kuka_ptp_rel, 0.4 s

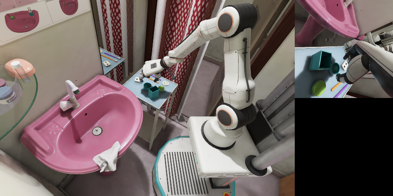R joints 66 26 120 -87 -33 36, 382 -472 779, 3 -33 -94, 100 7 0, 47, tips 22 19 177, 22 114 178, 9 62 105, -14 57 94, -30 55 85. Torso joints 460. Base. Camera 478 379 1572, -8 -65 -75, -100 4 7

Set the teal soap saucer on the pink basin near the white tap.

PTP_REL {A1 0.08, A2 1.03, A3 -0.29, A4 1.27, A5 0.00, A6 -1.52}
